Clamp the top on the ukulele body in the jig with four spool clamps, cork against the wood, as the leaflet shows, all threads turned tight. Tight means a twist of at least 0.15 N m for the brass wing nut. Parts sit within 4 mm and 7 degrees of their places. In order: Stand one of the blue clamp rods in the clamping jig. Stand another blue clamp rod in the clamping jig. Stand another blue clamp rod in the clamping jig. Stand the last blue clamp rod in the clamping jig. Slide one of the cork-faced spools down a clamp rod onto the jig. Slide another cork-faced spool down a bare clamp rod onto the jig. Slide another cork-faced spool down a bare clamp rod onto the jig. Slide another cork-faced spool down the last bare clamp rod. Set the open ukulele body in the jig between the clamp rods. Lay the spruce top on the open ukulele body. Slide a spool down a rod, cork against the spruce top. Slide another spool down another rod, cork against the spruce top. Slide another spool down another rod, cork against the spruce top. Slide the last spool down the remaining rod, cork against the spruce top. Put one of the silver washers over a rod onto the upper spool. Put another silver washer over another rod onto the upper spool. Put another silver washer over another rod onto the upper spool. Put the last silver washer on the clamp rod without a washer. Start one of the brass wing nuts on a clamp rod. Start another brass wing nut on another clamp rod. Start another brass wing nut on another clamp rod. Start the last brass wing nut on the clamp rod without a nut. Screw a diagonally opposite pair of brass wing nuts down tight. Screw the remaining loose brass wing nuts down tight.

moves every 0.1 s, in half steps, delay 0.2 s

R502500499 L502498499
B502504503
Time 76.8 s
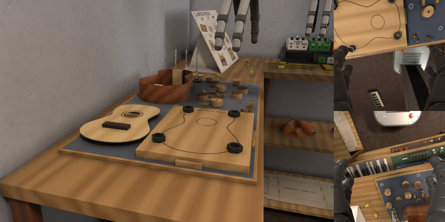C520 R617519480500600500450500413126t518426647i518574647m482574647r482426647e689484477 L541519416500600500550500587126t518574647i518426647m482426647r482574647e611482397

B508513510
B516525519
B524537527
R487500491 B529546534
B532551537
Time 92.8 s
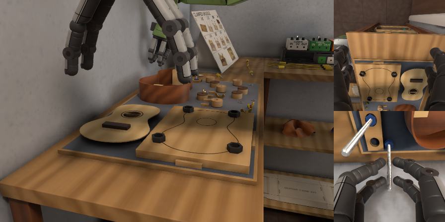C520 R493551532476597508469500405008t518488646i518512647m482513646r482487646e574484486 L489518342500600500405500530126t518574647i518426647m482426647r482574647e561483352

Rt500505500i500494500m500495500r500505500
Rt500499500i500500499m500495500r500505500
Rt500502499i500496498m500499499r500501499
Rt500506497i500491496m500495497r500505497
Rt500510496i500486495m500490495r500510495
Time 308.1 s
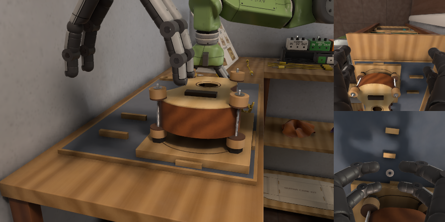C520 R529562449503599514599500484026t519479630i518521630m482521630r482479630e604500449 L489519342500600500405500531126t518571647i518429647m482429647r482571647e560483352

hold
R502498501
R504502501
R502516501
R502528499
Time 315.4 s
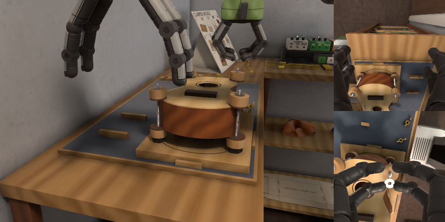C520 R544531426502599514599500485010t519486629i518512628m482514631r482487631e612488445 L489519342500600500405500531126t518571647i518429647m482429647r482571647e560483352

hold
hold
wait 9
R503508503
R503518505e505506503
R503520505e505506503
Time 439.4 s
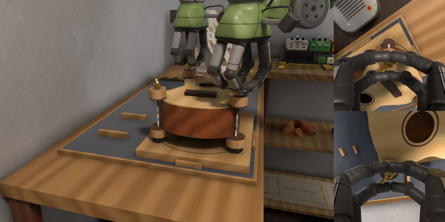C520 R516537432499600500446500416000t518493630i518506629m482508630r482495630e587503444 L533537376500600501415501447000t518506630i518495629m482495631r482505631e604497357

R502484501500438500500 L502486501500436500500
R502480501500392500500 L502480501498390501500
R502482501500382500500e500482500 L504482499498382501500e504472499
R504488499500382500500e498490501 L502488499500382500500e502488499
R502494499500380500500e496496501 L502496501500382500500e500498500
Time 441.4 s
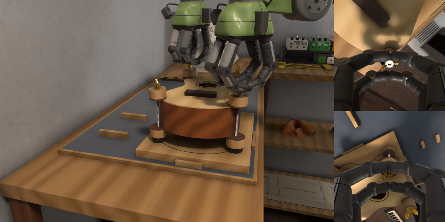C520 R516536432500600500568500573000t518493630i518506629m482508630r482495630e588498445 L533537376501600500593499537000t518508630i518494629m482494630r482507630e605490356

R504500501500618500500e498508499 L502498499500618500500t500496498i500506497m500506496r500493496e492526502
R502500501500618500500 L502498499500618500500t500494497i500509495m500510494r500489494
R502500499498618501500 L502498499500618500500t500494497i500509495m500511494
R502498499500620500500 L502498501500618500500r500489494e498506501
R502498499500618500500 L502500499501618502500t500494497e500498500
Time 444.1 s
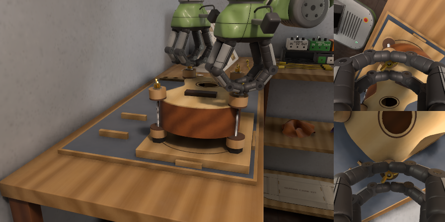C520 R516536432500600499424500435000t518493630i518506629m482508630r482495630e587502444 L533537377500600500404500473000t518507630i518495630m482495631r482506631e604496357

R502488501502382499500 L504488499500384500500t500495497m500510494r500490494e500484500
R502496501501382502500e502488499 L502496501500382500500t501494496i500508495m500511493r500489493e498500501
R502500499501382502500e502502501 L501500502500382500500i500509494m500512493r500488492e498502501
R502500499500382500500e500508500 L500500500500382500500t500498499i500504498m500506497r500493497e498500501
R502496499500384500500e496504499 L502498499500382500500t500500499i500501499m500504498r500496498e500500500
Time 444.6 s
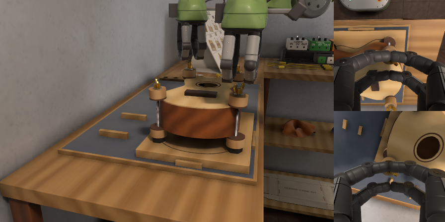C520 R516533432500600500519500402000t518493630i518506629m482508630r482495630e587496445 L533533377500600500476500403000t518507630i518495630m482495631r482506631e605490356

R502498501501382502500 L502498499500382500500m500503498e500500500
R502498501502382501500e504496501 L504500501500382500500r500496497e500500500
R502498501502382501500e499500498 L502498501500382500500e500502500
R502498499500382500500e498506499 L502500501500382500500r500497497e498504501
R502498499500380500500e496504501 L500498500498380501500e500498500
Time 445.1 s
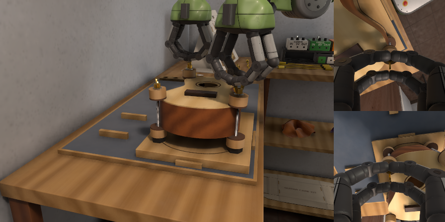C520 R516533432499600500595500470000t518493630i518506629m482508630r482495630e588497445 L533533377500600500574500432000t519508630i518495630m482494631r482506632e605490356

R502498499500380500500e498502499 L502498499498380501500m500503497e502498499
R502502501500390500500 L502500501501390502500m500503498
R502514501500430500500i500497499 L504514501501430502500m500502498r500497498
R502524501501480502500 L504524499500480500500
R502520501501542502500 L502520499500544500500
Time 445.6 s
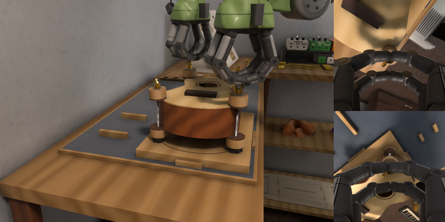C520 R516533431500600500573500568000t518493630i518506629m482508630r482495630e587497444 L533534377500600500595500531000t519508630i518495630m482494630r482506631e605489356

R502506501500592500500 L501506502500592500500
R502500499498614501500 L502500501500614500500
R502498499498618501500 L502498501500618500500
R502498501500618500500e498504501 L502498501500618500500t500496498i500505497m500506497r500494496e492526502
R502498499499620498500 L502498499500618500500t500494497i500509495m500510494r500489494
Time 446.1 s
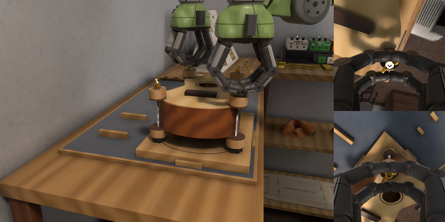C520 R516537432499600500595501532000t518493630i518506629m482508630r482495630e587501445 L533537376500600500599500489000t519508630i518495630m482494630r482506630e605492356

R504500499499620498500i500498499 L502498499500618500500m500511494e494510502
R502500501500618500500 L501500502500618500500t500494497r500489494
R502500501500616500500 L502500501500618500500e498500501
R502500499498618501500e498498501 L502498499500620500500m500511494r500489494e498496501
R502500499498618501500 L502500499499618498500e498494501
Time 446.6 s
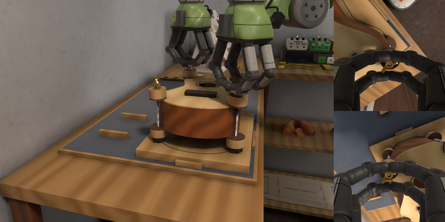C520 R516537432500600500573500432000t518493630i518506629m482508630r482495630e587503444 L533537377500600500538500407000t519507630i518496629m482495630r482505630e604497357

R502500501500618500500 L502500501500618500500i500509495e498498501
R502500501499620498500 L502500501500618500500m500512494r500488494
R502498499500618500500 L502500499500618500500e498504501
R502500501500618500500 L502500499498618501500e500498500
R502498501498602501500 L502498501500602500500r500488493
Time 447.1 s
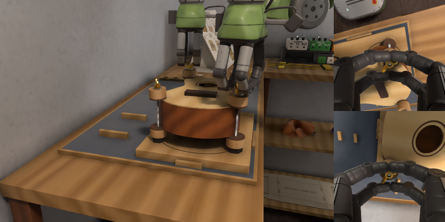C520 R516537432500600500475500403000t518493630i518506629m482508630r482495630e586503444 L533537377500600500437500423000t519507630i518496629m482495630r482505630e604497357

R504492501498524501500 L502492501500524500500
R504484499500436500500i500499499 L502484501501436502500
R502480499500392500500 L502480501501392502500
R502482501501382502500 L502482499500382500500
R502488501501382502500 L502488499500382500500e500476500
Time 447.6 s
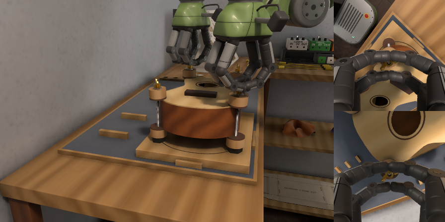C520 R516536432500600500438500421000t518493630i518506629m482508630r482495630e587501444 L533536377500600500411500455000t519507630i518496629m482495631r482505631e604495357

R502494501500382500500e502488501 L502496501500382500500e500492500
R502498499500382500500e498498501 L502500501500382500500e500498500
R501502502502382501500e498506501 L502500499500382500500e498502501
R500496500501382502500e499502496 L500498500500382500500m500511493r500489493e498500501
R502498499500380500500e498500499 L502498501500382500500t500498499i500503499m500505497r500495497e498500501
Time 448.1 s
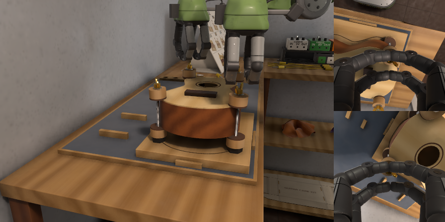C520 R516533432500600499539499408000t518493630i518506629m482508630r482495630e587497445 L533534377500600500497500400000t519507630i518496629m482495631r482505631e605490356

R504498501500382500500e496498501 L504498501500382500500t500500499i500501499m500503498r500497497e500500500
R504500501501382502500 L504500501500382500500i500500499e500502500
R502498501501382502500i500498499e504496501 L502500499500380500500m500503498e500500500
R502498499501382502500e500500500 L502498499498380501500r500497498e500498500
R502500499500382500500e500506500 L502498499498382501500e500500500
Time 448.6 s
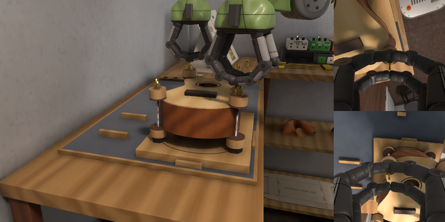C520 R516533432500600499600500491000t518493630i518506629m482508630r482495630e587497445 L533534377500600500586500449000t519508630i518495630m482494631r482506631e605490356

R502500499500388500500 L501500502501390502500m500502498
R502512501501428502500 L502514501501430502500r500497498
R502524501501480502500 L504524501500480500500
R502518501500544500500 L502518499500544500500i500502499
R502506499500592500500 L500506500500592500500
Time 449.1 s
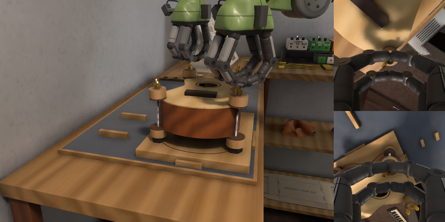C520 R516534432500600499566501575000t518493630i518506629m482508630r482495630e588497445 L533535377500600500592500540000t519508630i518494629m482494630r482506631e606489356

R502500499500614500500 L502500501500614500500
R502500499500618500500i500498500 L502500501500618500500t500496498i500506497m500506496r500494496
R502500501500618500500e496504499 L502500501500618500500t500494497i500509495m500510494r500490494e492528502
R502500501498618501500 L502500499500618500500i500509495m500511494r500489494
R504500501498618501500 L502498499500618500500e494510502
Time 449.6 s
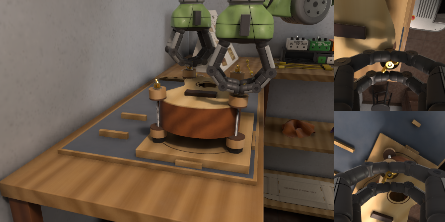C520 R516537432499600500599501511000t518493630i518506629m482508630r482495630e587500444 L533537377500600500595500468000t519507630i518495629m482494630r482506630e605493356

R502498499500618500500 L502498499499618498500t500494497
R502500499499618498500i500498499 L502500501499618498500r500489494e496500501
R502500499498618499500 L502500501500618500500e500496500
R502500501498618501500e499498502 L502500501500618500500i500509495m500511494e502496499
R502498501500620500500 L502498499500618500500m500512494r500488494e500498500
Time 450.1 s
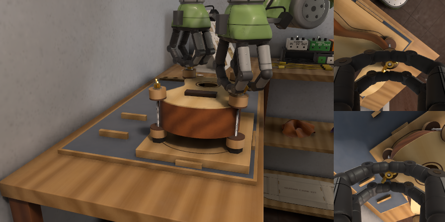C520 R516537432499600500557500418000t518493630i518506630m482508630r482495630e587503444 L533537377500600500517500401000t519506630i518495629m482495630r482505630e604497357

R502500501500618500500 L502500499500618500500
R502500499500618500500 L502500501500618500500e498504501
R502498499498618501500 L501500502500620500500e500498500
R502500499498610501500 L502500499500610500500
R502500501500572500500 L502498499500570500500
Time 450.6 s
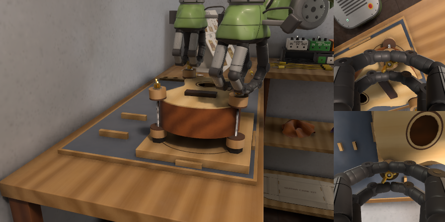C520 R516537432499600500455500411000t518493630i518506630m482508630r482495630e587503444 L533537377500600500422500438000t519506630i518495629m482495630r482505631e604497357

L502498501500528500500
Lt499495497i500508496m500510494r500490494
R502498499498500501500 Lt499497499i500505498m500507497r500493496
Lt500498499i500504499m500506497r500494497
hold
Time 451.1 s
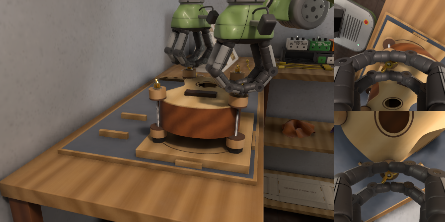C520 R516537432499600500416500446000t518493630i518506630m482508630r482495630e586503444 L533537377500600500401500487000t519506630i518495629m482495630r482505631e604498357

Li500504498
R504498501500492500500 L502498499500492500500
R504492501502452499500 L502492499501452502500
R502486501502408499500i500499499 L502486499499408502500
R502480501500386500500 L502482501498386501500i500505497m500507496r500493496
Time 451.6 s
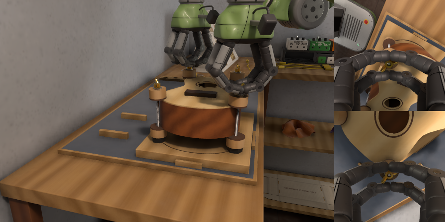C520 R516537432500600500419499441000t518493630i518506630m482508630r482495630e587502444 L533537376500600500402500481000t519507630i518495630m482494631r482506631e604497357

R502482501500382500500 L502482501500384500500t500496498i500506497m500508496r500492495
R502488499500382500500e500484500 L502488501500382500500t500496497i500507496m500509495r500491494e502482499
R502494499500382500500e498494501 L502496499501382502500t500495497m500510495r500490494e500498500
R502498499500382500500e498500499 L502500499501382502500t500494496i500508495m500511494r500489493e500500500
R502498501500382500500e496500501 L502498499500382500500i500509494m500512493r500488492e500498500
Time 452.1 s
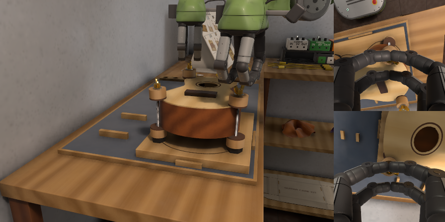C520 R516533432500600500509500400000t518493630i518506629m482508630r482495630e587498444 L533534377500600499466499406000t519507630i518495630m482495631r482506631e605490356

R502500501501382502500i500498499 L502498501500380500500t500498499i500504498m500506497r500493497e498500501
R502500501501382502500e504500501 L502500501500380500500t500500499i500501499m500503498r500496497e498500501
R504498499500382500500e500504500 L502500501501382502500e500500500
R502498499500382500500 L502498499501382502500r500497497e500502500
R502500501500380500500e500496500 L502498499501382502500e500500500
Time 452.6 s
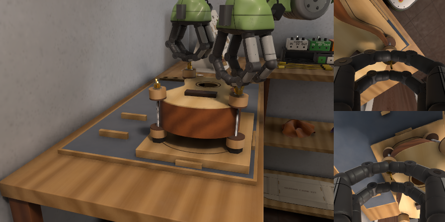C520 R516534432500600500587500450000t518493630i518506629m482508630r482495630e587497444 L533534377500600499558499419000t519507630i518495630m482494631r482506632e605490356

R502498501500382500500e500502500 L502498499500382500500m500503498e498498501
R502498499500382500500e498506501 L502500501500382500500e498502501
R502500499501388502500 L502500501501390502500
R502514501500428500500 L502512501501430502500r500497498
R502524501500482500500 L502524499500480500500
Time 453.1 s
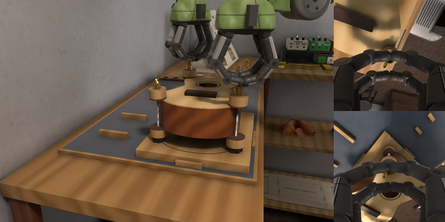C520 R516533432500600500585500553000t518493630i518506629m482508630r482495630e587498444 L533534376500600499599500512000t519508630i518495630m482494631r482506631e605490356

R502518501500544500500 L502520499500542500500m500502498
R502506499501592502500 L502508501500592500500
R502500501501614502500i500497499 L502500501500614500500
R502500499500618500500e498506501 L502498499500618500500e492528502
R502498499500618500500 L502498499500618500500t500496498i500505497m500506497r500493496
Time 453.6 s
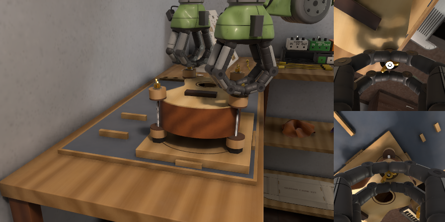C520 R516537432500600500586500552000t518493630i518506629m482508630r482495630e587500444 L533538376500600500599500510000t519508630i518495630m482494630r482506631e605492356

R502498499500618500500 L502498501500620500500t500494497i500509495m500510494r500489494
R502498501500618500500 L502498501499618498500m500511494e494504502
R502500501500618500500i500498499 L502500501499618498500t499494497r500489494e498496501
R502500501500618500500 L502500499500618500500m500511494e498496501
R504500499500618500500 L502498499500618500500
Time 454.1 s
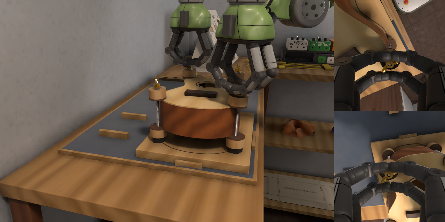C520 R516537432500600500586500450000t518493630i518506630m482508630r482495630e587502444 L533538377500600500557500418000t519507630i518496629m482494630r482505630e604497357

R504500501500618500500 L502498501498618501500e498502501
R502500501500620500500 L502500501498620501500i500509495e500496500
R502500501498620501500 L502500501500620500500m500512494r500488493
R502500499498618501500 L502498499500618500500e498498501
R502500499500618500500 L500500500500618500500
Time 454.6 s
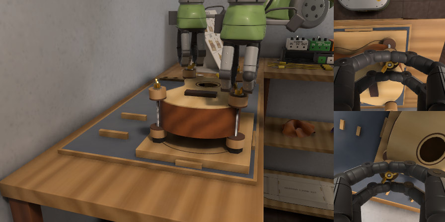C520 R516537432500600500497500400000t518493630i518506630m482508630r482495630e586502444 L533538376500600499454499411000t518507630i518495629m482495630r482505630e604497357

R502498501500604500500 L502498501500604500500r500488493e498494501
R502492501500524500500i500499499 L502492501500524500500
R502484499500436500500 L502484501498436501500
R502480499501390502500 L502482501498392501500
R502482501501382502500 L504482501501382502500
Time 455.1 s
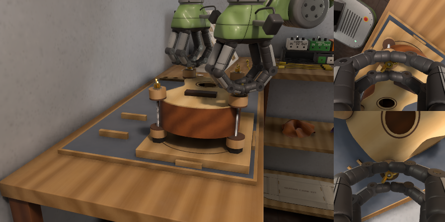C520 R516537432500600500425500433000t518493630i518506630m482508630r482495630e586502444 L533537376500600500404500471000t518507630i518496630m482495630r482506631e604496357

R504488501500382500500e504488499 L502488499501380502500e502484499
R502494501500382500500 L502494499500382500500e498500501
R500498500500382500500e501494502 L500500500500382500500e496502501
R501500502500382500500e500500500 L500500500500382500500e500500500
R502500501500382500500i500498499e498506501 L502500501501382502500t501496497i500506496m500509495r500491494e500502500
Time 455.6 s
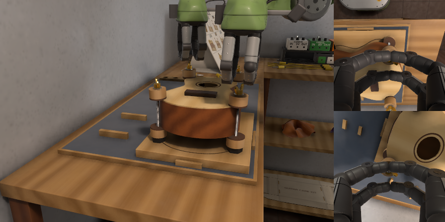C520 R516533432500600500519500402000t518493630i518506629m482508630r482495630e587498444 L533534376500600500476500403000t518507630i518496630m482495630r482506631e605490356

R504498501500382500500e498504501 L502498501501382502500t501500499i500501499m500503498r500496498e500502500
R504498501501382502500e498504501 L504498501500382500500r500497498e500498500
R502498499500382500500e499502498 L504498499502382499500t500500499i500501499m500503498e498498501
R502498499500382500500 L502498499501382502500m500503498e500502500
R502498499500382500500e502492499 L502500499501382502500e498504501
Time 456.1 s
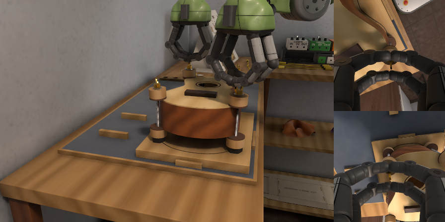C520 R516534432500600500596500470000t518493630i518506629m482508630r482495630e587498444 L533534377500600499574500433000t519508630i518495630m482494631r482506631e605490356

R502498501501382502500e502500499 L502500501500382500500e498500501
R502502501501390502500e500506500 L502502501500390500500m500503498e498500501
R502512501500430500500 L502512501500430500500r500497497
R502524499500480500500 L502524499500480500500
R502520499500542500500i500497499 L502518499500542500500m500502498r500497498
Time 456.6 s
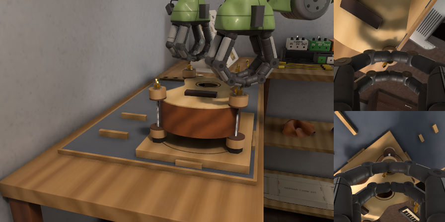C520 R516534432500600500573500568000t518493630i518506629m482508630r482495630e587498444 L533534377500600500595500531000t519508630i518495629m482494631r482506631e605490356

R502506499500592500500 L502506501501592502500r500497498
R502498501500616500500 L502500501501616502500t500498500
R504500501500618500500 L502498501500618500500t500497499i500503499m500504498r500495498
R504500501500618500500 L502498499499618498500t500495497i500507496m500509495r500491495
R502498499500618500500 L502500499499618498500t500493496i500509495m500511494r500489494
